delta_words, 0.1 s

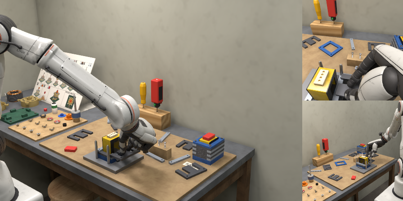R -101 616 1237, -38 85 36, 75 6 66, 0, tips 19 52 177, 23 79 179, 9 64 89, -14 61 79, -31 59 72. Base. Camera 1496, -1 33 94, 100 2 0

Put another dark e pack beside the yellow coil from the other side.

R left 5 down 2 away 5 tipaway 0t504518494i503483494m500500500r500500499l501500500 B500500500
